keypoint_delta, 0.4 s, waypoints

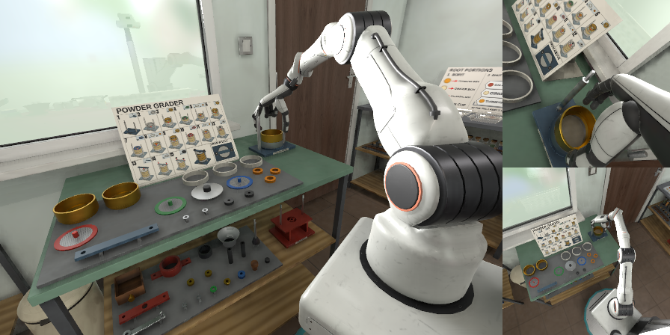R 79 287 1020, 1 100 0, -93 1 38, 105, tips 21 3 176, 34 129 178, 9 129 178, -14 57 93, -31 56 85. Base. Camera 392, -2 43 90, 100 6 0

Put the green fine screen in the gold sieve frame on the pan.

R485431486464501514533500486t500519500i500479500m500479500r500500501l501500499 B500500500
